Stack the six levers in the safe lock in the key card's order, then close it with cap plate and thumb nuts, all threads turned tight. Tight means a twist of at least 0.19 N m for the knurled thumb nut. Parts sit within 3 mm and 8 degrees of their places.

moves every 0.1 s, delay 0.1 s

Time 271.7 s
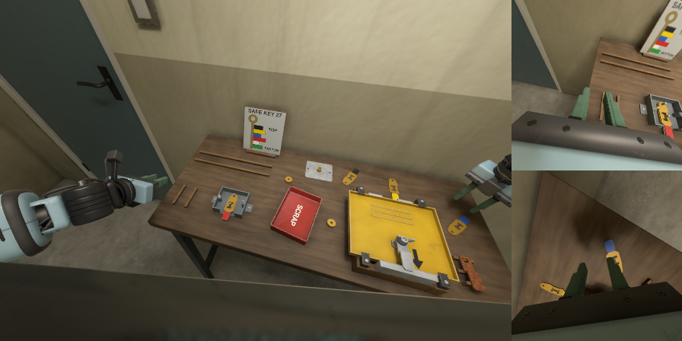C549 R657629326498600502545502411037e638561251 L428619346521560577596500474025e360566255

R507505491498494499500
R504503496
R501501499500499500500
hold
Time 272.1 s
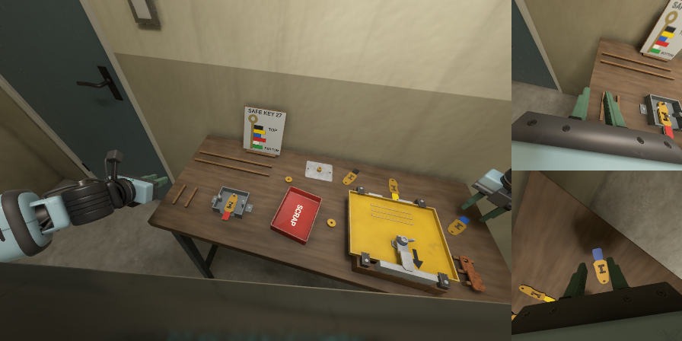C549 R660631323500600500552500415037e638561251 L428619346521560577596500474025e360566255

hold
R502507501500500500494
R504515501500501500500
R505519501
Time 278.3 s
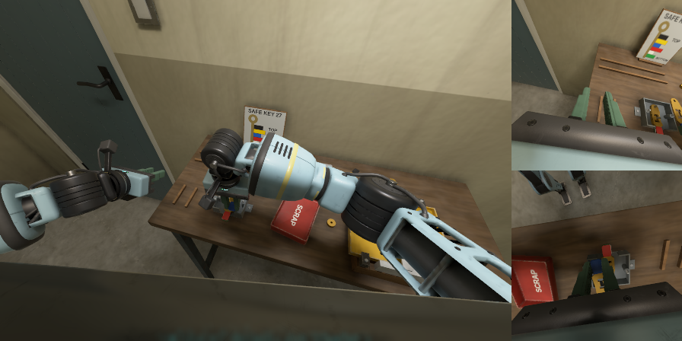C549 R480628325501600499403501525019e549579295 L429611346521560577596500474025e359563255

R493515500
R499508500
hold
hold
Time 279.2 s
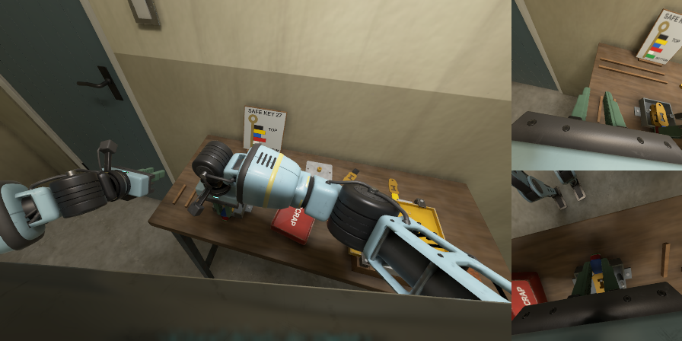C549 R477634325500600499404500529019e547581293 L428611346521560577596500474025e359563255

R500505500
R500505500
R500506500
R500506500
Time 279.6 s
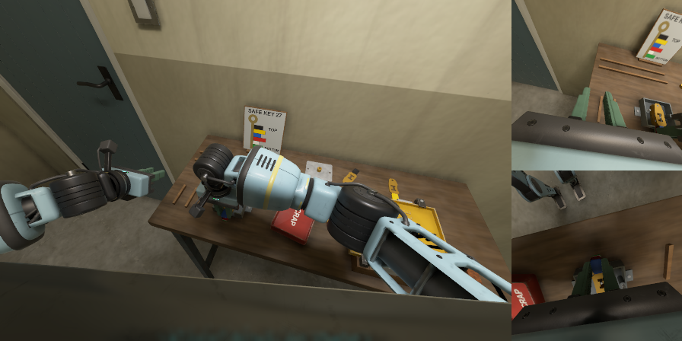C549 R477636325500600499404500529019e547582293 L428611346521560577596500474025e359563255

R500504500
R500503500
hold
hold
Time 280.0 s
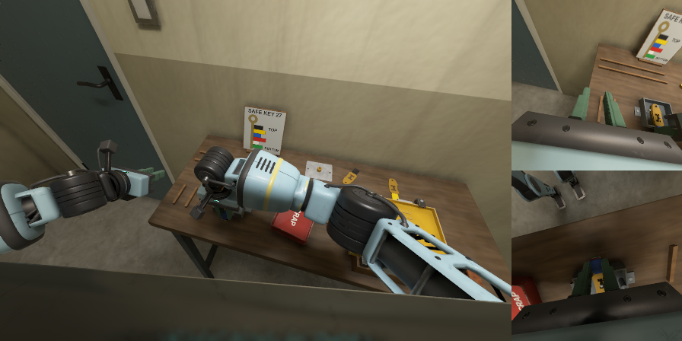C549 R478638326500600499404500529019e547583292 L428611346521560577596500474025e359563255

hold
R500500500500500500510
R500500500500500500507
hold
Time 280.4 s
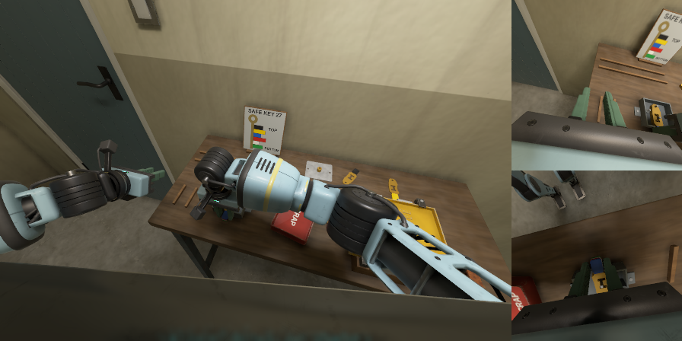C549 R477638326500600499404500529026e547583292 L428611346521560577596500474025e359563255

hold
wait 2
R498492492
R499484486
R517483491
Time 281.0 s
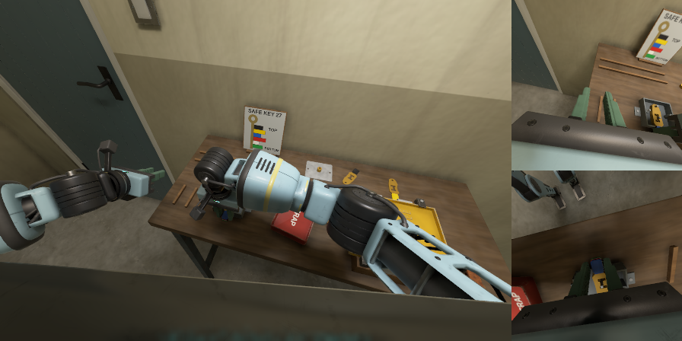C549 R477636323500600499404500529026e548583293 L429611346521560577596500474025e359563255

R538487499500500500511
R550490506
R554492509
R554493509
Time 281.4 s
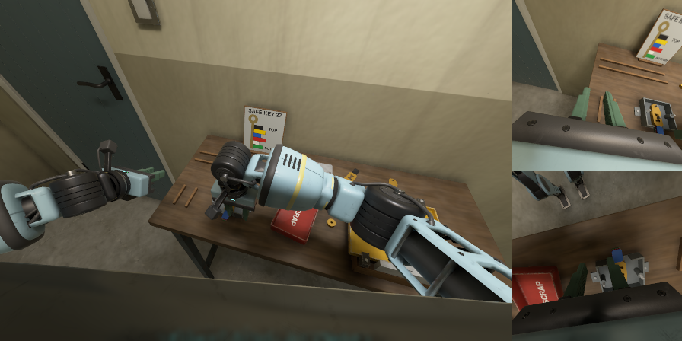C549 R494630323500600500404500529037e567583294 L428611346521560577596500474025e359563255

R554493509
R554493509
R554493510
R553494509
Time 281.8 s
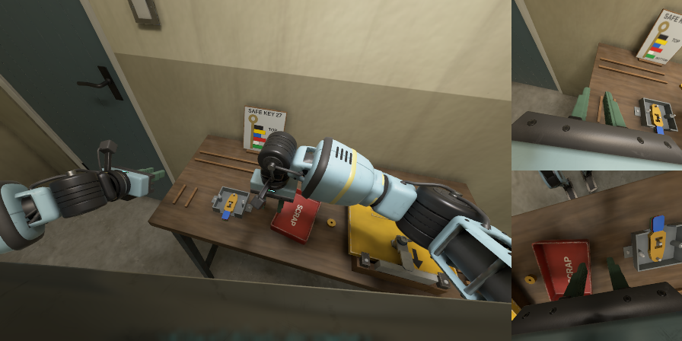C549 R518627327499600500404500529037e588580291 L428611346521560577596500474025e359563255

R553493509
R553493509500501500500
R553493509
R553493509
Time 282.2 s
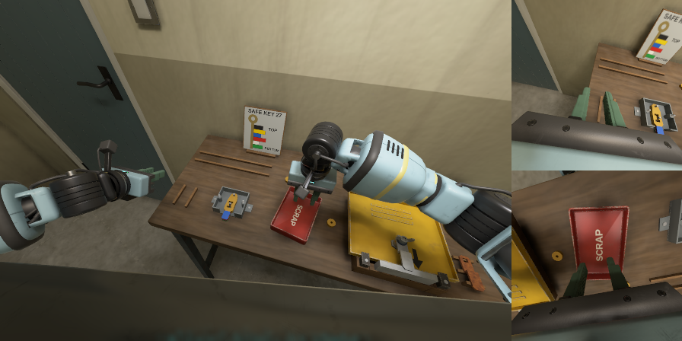C549 R541624331499600500404499530037e605577284 L428611346521560577596500474025e359563255

R553493510
R554493509
R554493509500500499500
R553493510
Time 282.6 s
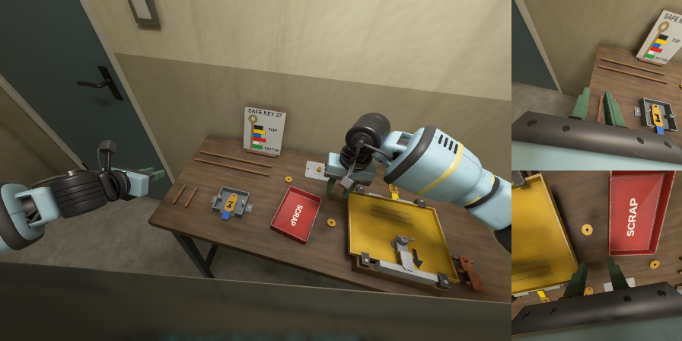C549 R565620335499600500404499530037e617572276 L428611346521560577596500474025e359563255

R553493510
R553493509
R554493509
R554496509
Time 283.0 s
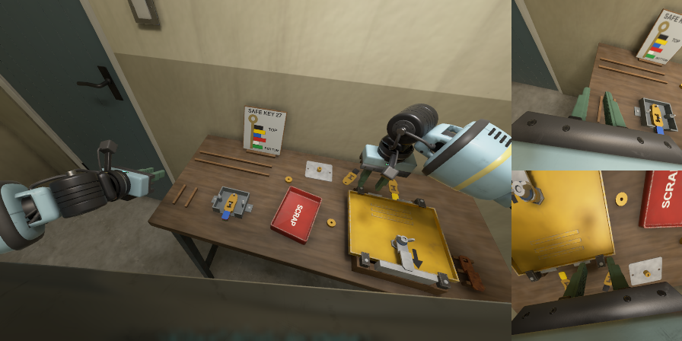C549 R589617339500600500404500529037e625567270 L428611346521560577596500474025e359563255

R552499509
R545505508
R537510507
R525511504
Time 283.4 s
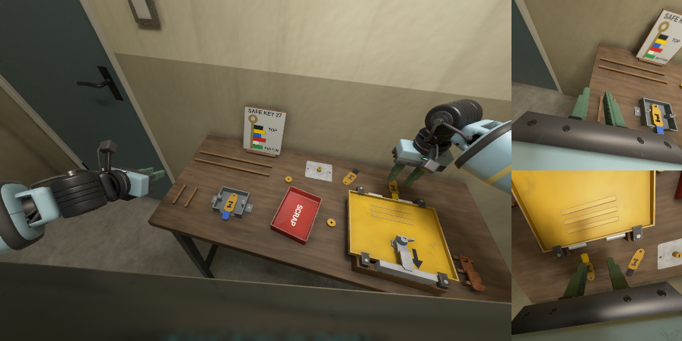C549 R610618342500600500404500530037e627565267 L428611346521560577596500474025e359563255

R516509503
R508505501
hold
hold
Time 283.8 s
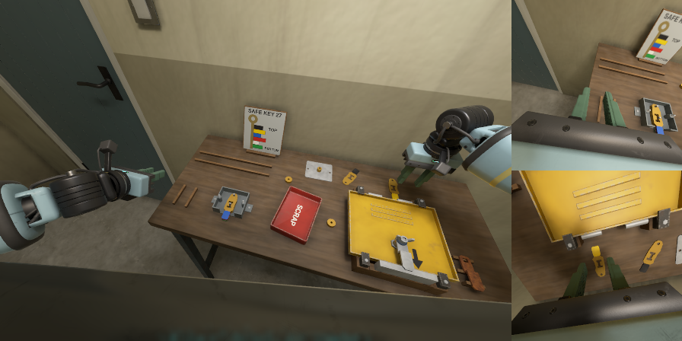C549 R617621343500600500404500529037e628566267 L428611346521560577596500474025e359563255

hold
R500509500500501500494
R500519500
R500528499
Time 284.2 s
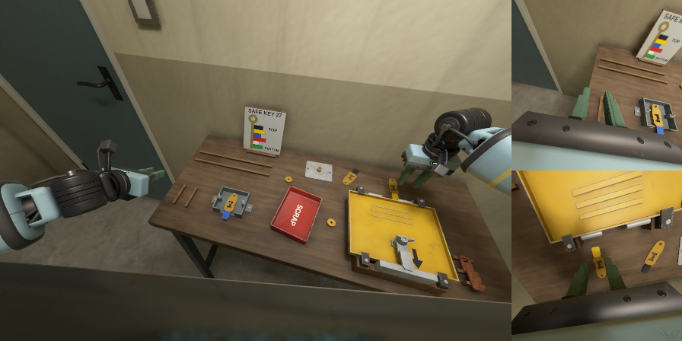C549 R617625343500600500405500530031e627567267 L428611346521560577596500474025e359563255

R501532499501500500500
R501531499
R501526500
R500518501
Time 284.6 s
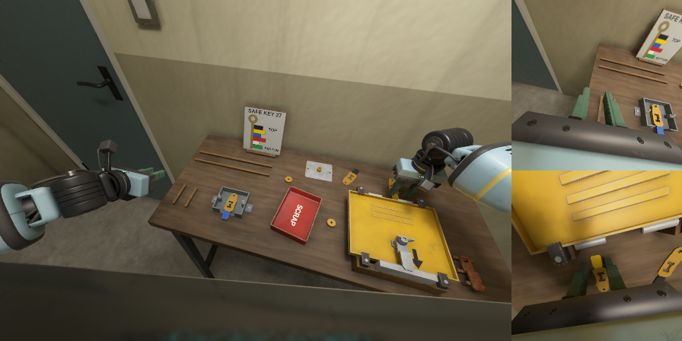C549 R617638343500600501405500530031e625572267 L428611346521560577596500474025e359563255

R500512501
R500506500
R500502500
hold
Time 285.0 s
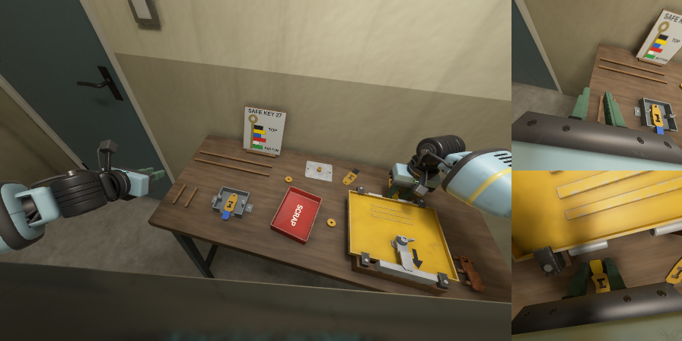C549 R617641343500600501405500530031e624573268 L428611346521560577596500474025e359563255

R500501500500501500469
L500500500
hold
hold
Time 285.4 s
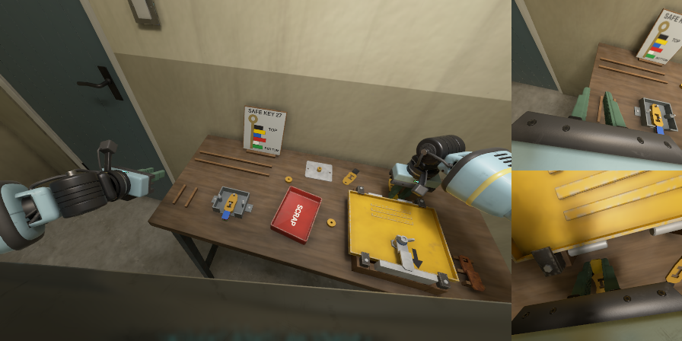C549 R617641343500600501405500531019e624573267 L428611346521560577596500474025e359563255

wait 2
R500495500
R500488500
R500482501
R500482500
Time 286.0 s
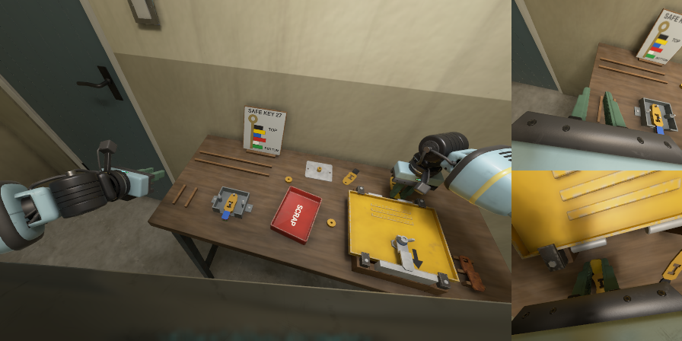C549 R617637343500600501405500531019e625572267 L428611346521560577596500474025e359563255

R500486500
R500490500
R500495500
hold
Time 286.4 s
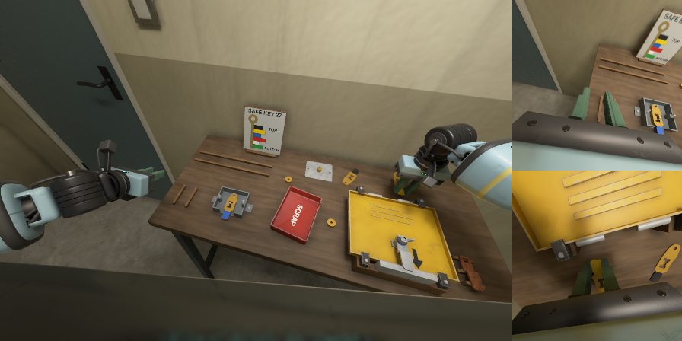C549 R617632343500600501405500531019e626570267 L428611346521560577596500474025e359563255

hold
R492495506501501500500
R481491512501503500500
R469490518500505500500
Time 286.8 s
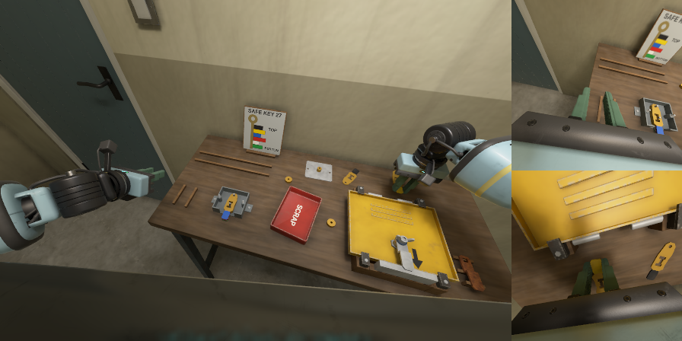C549 R613630346500600502406499533019e624570269 L428611346521560577596500474025e359563255

R460492521500506499500
R453495521500505499500
R450498518501503500500
R449500514
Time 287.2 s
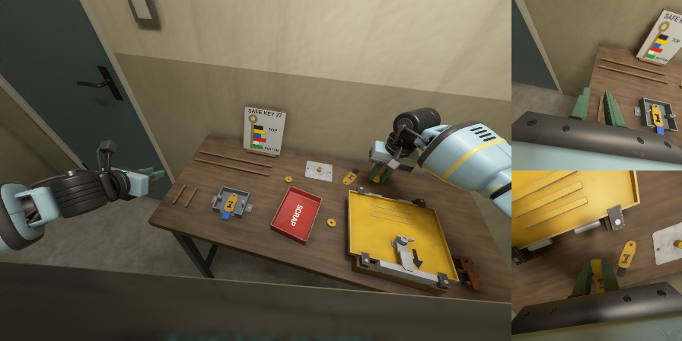C549 R594628355501600502408500540019e614571280 L428611346521560577596500474025e359563255

R448499510500499500500
R448498508499497500500
R447499506500496500500
R446499503500497501500
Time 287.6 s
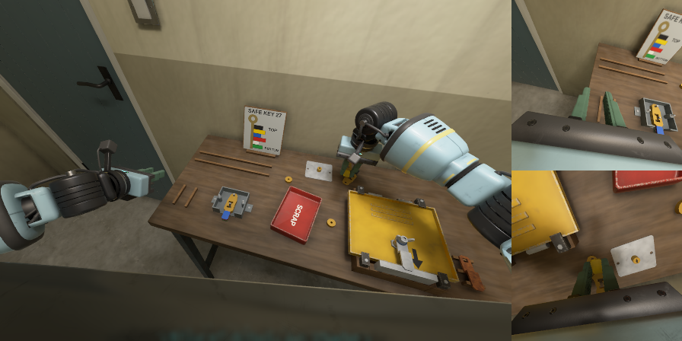C549 R570628359501600501407500537019e602572288 L428611346521560577596500474025e359563255

R447498502499497501500
R447498501499497500500
R447498500500498500500
R447497499500500500500
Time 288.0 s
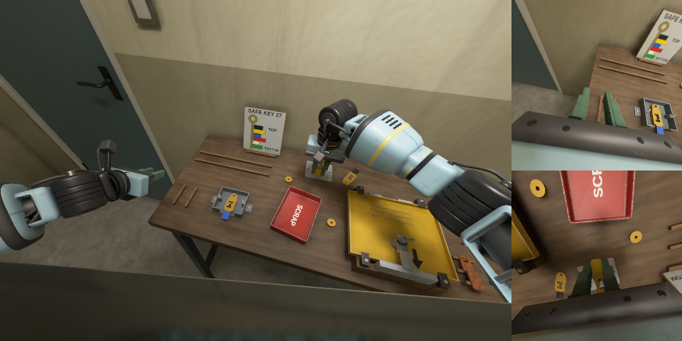C549 R546627359500600500406500533019e588573294 L428611346521560577596500474025e359563255

R448496497500502500500
R448494492500502500500
R450492486500502500500
R453491479
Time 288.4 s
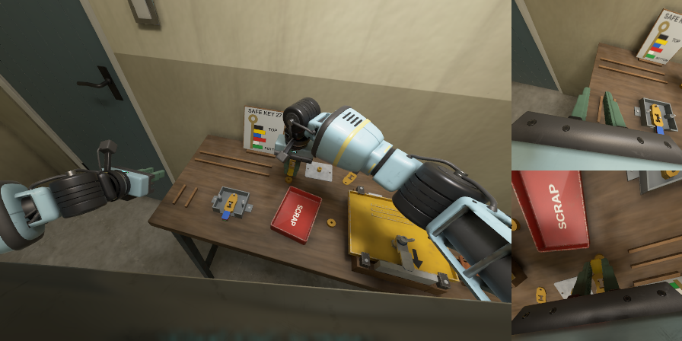C549 R523624356500600500407500536019e574572298 L428611346521560577596500474025e359563255

R456492474500499501500
R458494469500496501500
R459496466500495500500
R459500466500496500500
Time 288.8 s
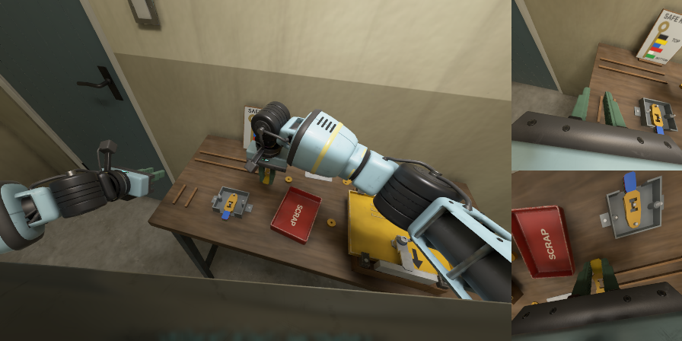C549 R504622343500600501405500532019e567574298 L428611346521560577596500474025e359563255

R459505468499496500500
R457510471
R458513475
R464516479500499500500
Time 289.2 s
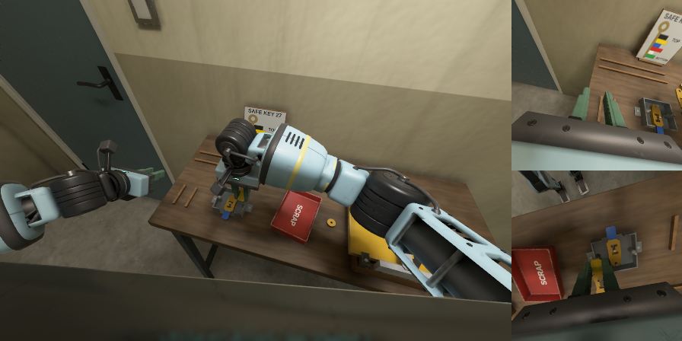C549 R486626330500600500404500528019e554577296 L428611346521560577596500474025e359563255

R471517485500499499500
R483516492
R494513497
R499508499
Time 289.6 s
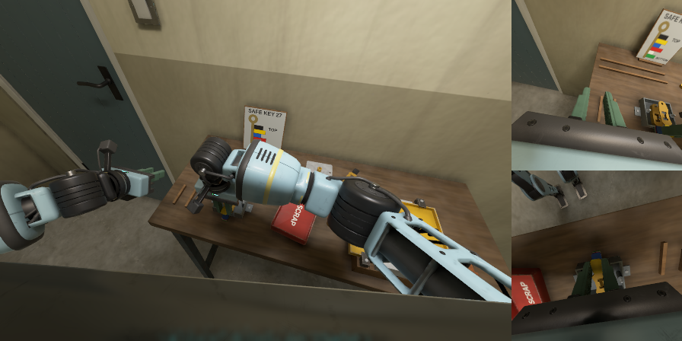C549 R477633326501600499404501528019e547580294 L429611346521560577596500474025e359563255

hold
hold
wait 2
R501501500
R501503500
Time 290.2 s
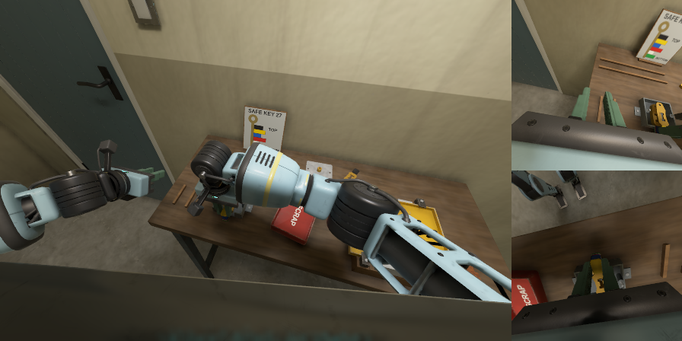C549 R477633326501600499404501528019e547580294 L428611346521560577596500474025e359563255

R500505500
R500505500
R500505500
R500504500
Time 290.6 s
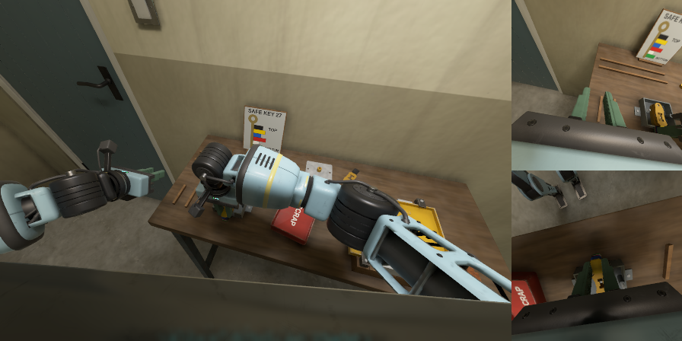C549 R477635326501600499404501528019e547581293 L428611346521560577596500474025e359563255

R500503500
R500503500
R500503500e500505498
hold
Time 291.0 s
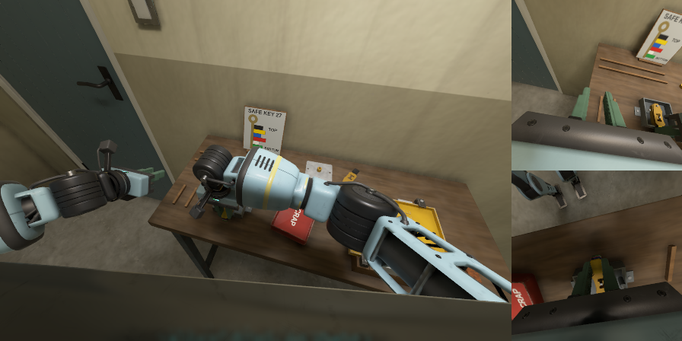C549 R478637326501600499404501528019e546582293 L428611346521560577596500474025e359563255

hold
hold
hold
R500500500500500501510
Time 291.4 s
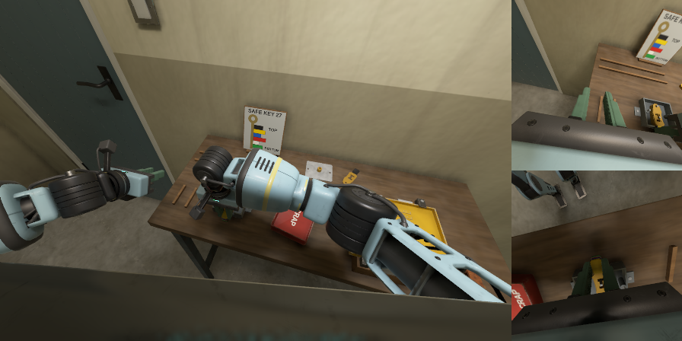C549 R477637325501600499404501528019e546582292 L428611346521560577596500474025e359563254

R500500500500500501507
hold
hold
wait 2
R498492492
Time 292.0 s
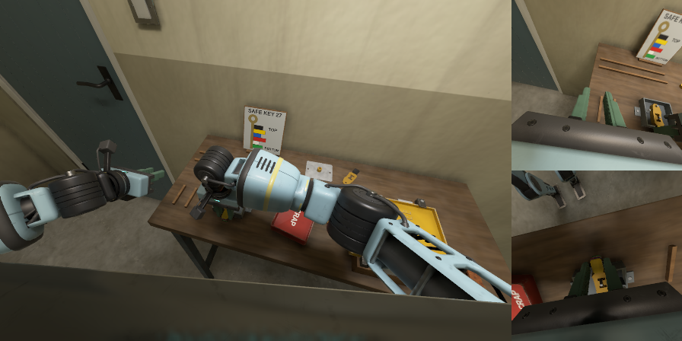C549 R478637325500600500404500528026e547583292 L428611346521560577596500474025e359563255

R498484487500501499500
R510476493502502499500
R526473503503504498511
R539482512504506497500
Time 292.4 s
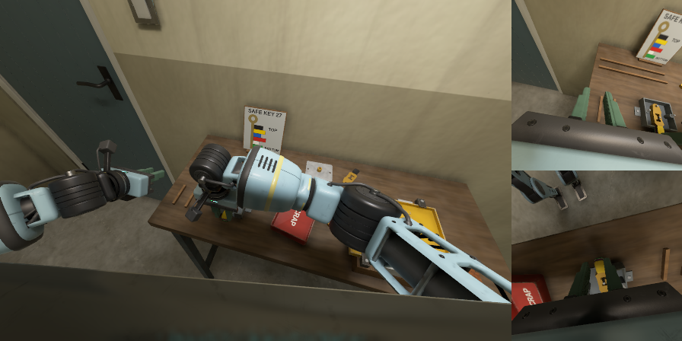C549 R480629322501600502405501530026e553581295 L429611346521560577596500474025e359563255

R546493517504506497500
R549498519505506497500
R550500520505507497500
R549502519505507497500
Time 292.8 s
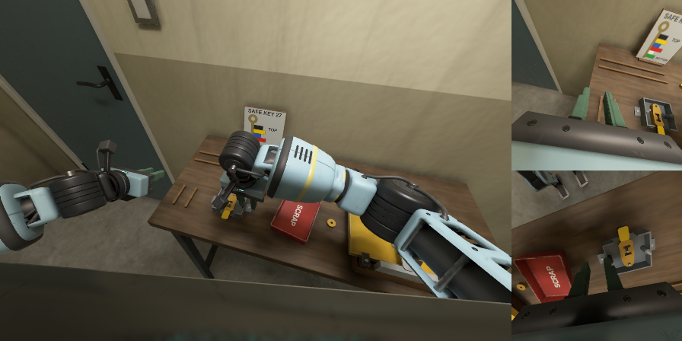C549 R501625329506599509408502539034e570580295 L428611346521560577596500474025e359563254

R549501519505506497500
R549501519505506497500
R549501519505507497500
R549501519505507497500
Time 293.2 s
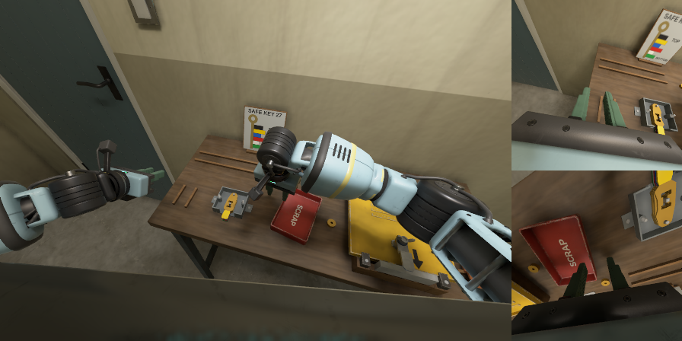C549 R523626338512598515413503548037e585578293 L428611346521560577596500474025e359563254

R549500519505507496500
R550500519505507496500
R549501519505506497500
R549501519506506497500
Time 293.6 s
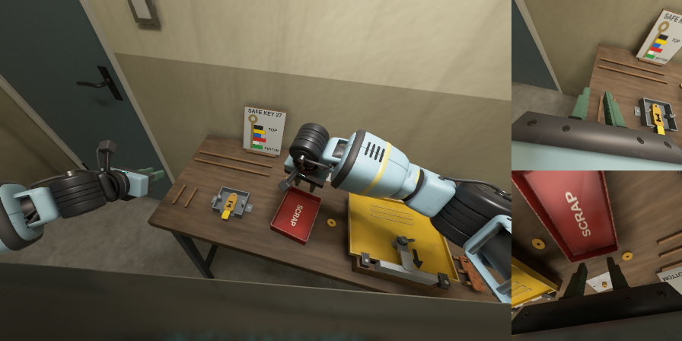C549 R545626346518596521418503558037e598576288 L428611346521560577596500474025e359563254

R549500519506507497500
R549500519505507497500
R547500519505506497500
R542500516505506497500
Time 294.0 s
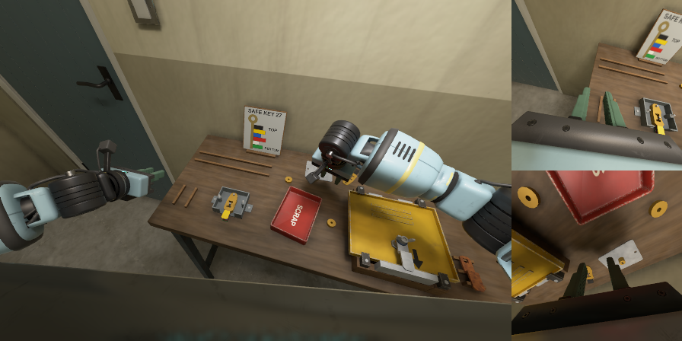C549 R566626354525593527425501566037e607574284 L428611346521560577596500474025e359563255

R535500513504505498500
R524501509503503498500
R516501506
R507500503
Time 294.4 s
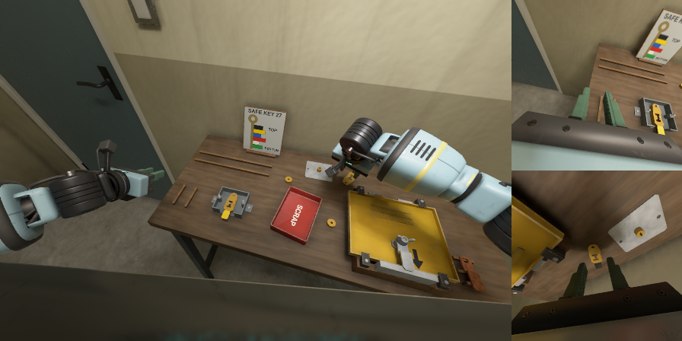C549 R580626359530591530429500570037e610573282 L428611346521560577596500474025e359563255

R502499501500501500500
hold
hold
hold
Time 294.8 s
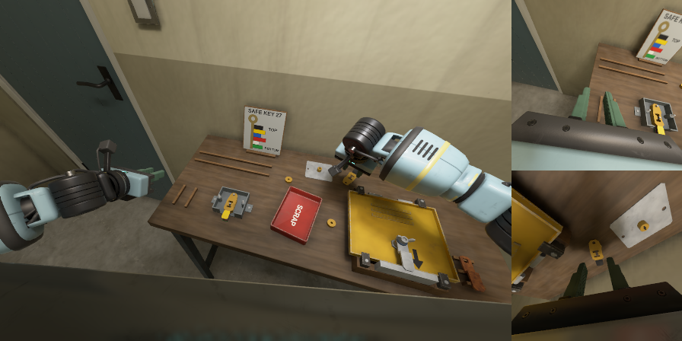C549 R581626360530591530429500571037e610573282 L428611346521560577596500474025e359563255

R506505506500500500494
R514511514
R521517521
R526520525501501500500
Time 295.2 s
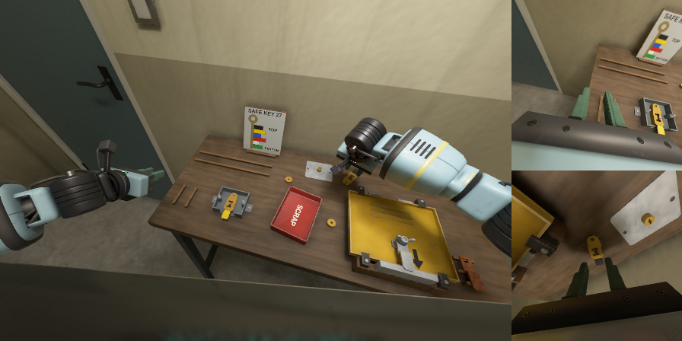C549 R587631366530591529430500571031e608574283 L428611346521560577596500474025e359563255

R524520524
R519518519
R511515511
R505512504
